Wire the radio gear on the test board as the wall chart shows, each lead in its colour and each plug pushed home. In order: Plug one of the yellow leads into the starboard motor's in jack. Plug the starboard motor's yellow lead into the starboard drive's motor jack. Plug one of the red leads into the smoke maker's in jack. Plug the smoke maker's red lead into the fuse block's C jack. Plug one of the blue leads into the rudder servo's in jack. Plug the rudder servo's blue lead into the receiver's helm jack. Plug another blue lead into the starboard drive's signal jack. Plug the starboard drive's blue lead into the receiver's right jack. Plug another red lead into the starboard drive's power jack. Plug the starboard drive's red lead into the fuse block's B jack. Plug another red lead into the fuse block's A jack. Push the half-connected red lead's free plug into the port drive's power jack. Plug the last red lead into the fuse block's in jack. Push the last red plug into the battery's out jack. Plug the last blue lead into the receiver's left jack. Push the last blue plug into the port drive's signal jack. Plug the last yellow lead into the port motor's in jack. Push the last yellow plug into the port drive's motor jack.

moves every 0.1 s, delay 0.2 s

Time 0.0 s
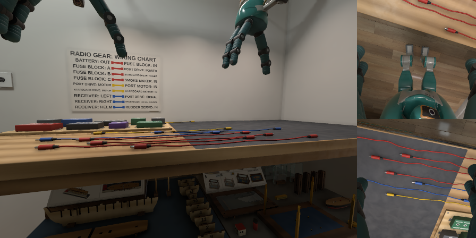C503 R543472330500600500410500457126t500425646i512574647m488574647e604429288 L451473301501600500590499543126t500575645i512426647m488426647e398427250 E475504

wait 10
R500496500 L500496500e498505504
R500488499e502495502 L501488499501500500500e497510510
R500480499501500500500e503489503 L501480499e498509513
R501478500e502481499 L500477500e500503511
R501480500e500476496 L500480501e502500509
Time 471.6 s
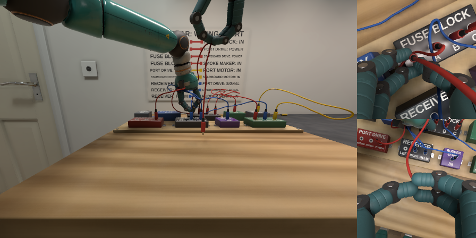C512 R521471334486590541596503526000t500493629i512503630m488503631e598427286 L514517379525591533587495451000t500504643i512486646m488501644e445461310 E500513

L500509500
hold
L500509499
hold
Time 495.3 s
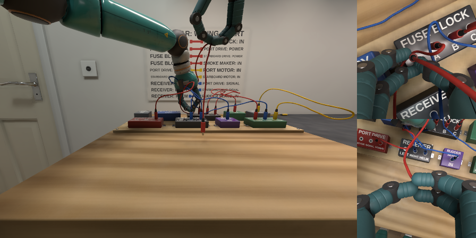C512 R521471334486590541596503526000t500493629i512503630m488503631e598427285 L514517379526591532587493451000t500505645i512485646m488500645e444461309 E500513

L500508500t500484491i500515494m500511494
Lt500481489i500516493m500513493
Lt500480488i500518493m500514492
Lt500478486i500520492m500516491
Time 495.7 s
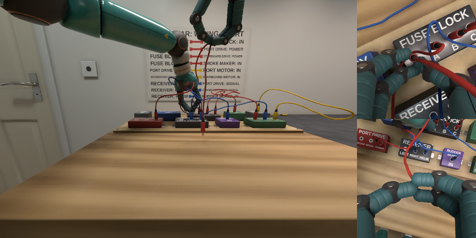C512 R521471334486590541596503526000t500493629i512503630m488503631e598427286 L514517379526591533587493451000t500505644i512486646m488500645e444461309 E500513

hold
L499507501
L499507502
L500508502
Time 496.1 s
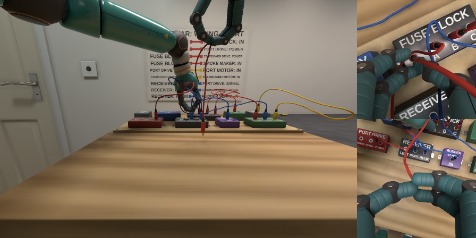C512 R521472334486590541596503526000t500493629i512503630m488503631e598427286 L514517379526591533587493451000t500504644i512486646m488501644e444461309 E500513

L500508502
hold
hold
hold
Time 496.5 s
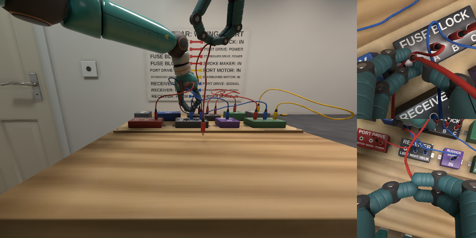C512 R521471334486590541596503526000t500493629i512503630m488503631e598427286 L514517379526591533587493451000t500504643i512485646m488501644e444461310 E500513

L499508500
L499508499
L499508499
L499507499
hold
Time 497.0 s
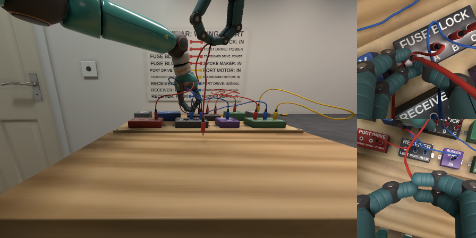C512 R521471334486590541596503526000t500493629i512503630m488503631e598427286 L514517379526591533587493451000t500504643i512485646m488501644e444461310 E500513

hold
hold
hold
L499509500
L499510500
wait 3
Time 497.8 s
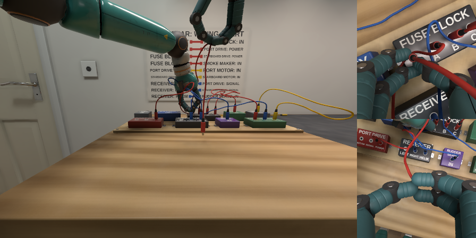C512 R521471334486590541596503526000t500493629i512503630m488503631e598427286 L514518379526591533587493451000t500504643i512486646m488501644e444461310 E500513

hold
L499507500
L499504500
L499502501
L500500500
L500500500
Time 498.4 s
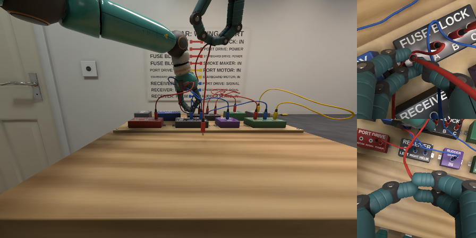C512 R521471335486590541596503526000t500493629i512503630m488503631e598427286 L514517379526591533587493451000t500504643i512485646m488501644e444461309 E500513

hold
hold
L500503501
L501505501
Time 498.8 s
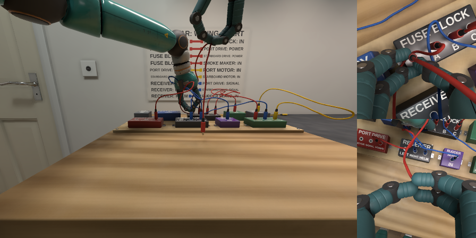C512 R521471334486590541596503526000t500493629i512503630m488503631e598427285 L514517378526591532587493451000t500504643i512485646m488501644e444461309 E500513

L501507501
L501508501
L501509501
hold
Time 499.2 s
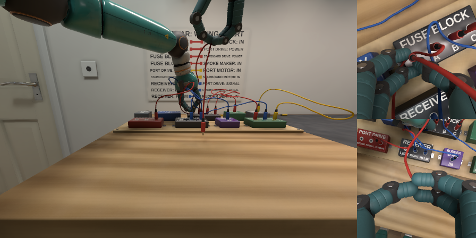C512 R521471334486590541596503526000t500493629i512503630m488503631e598427286 L514517379526591533587493451000t500503643i512485646m488501644e444461309 E500513

L500508500
hold
L499508499
L499508498
hold
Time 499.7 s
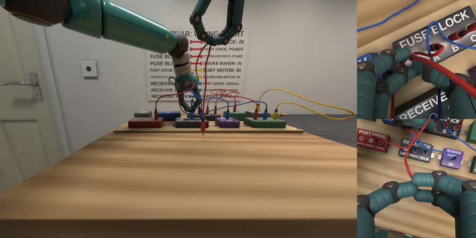C512 R521471334486590541596503526000t500493629i512503630m488503631e598427286 L514517379526591533587493451000t500503643i512485646m488501644e444461309 E500513

hold
hold
L500508500
hold
hold
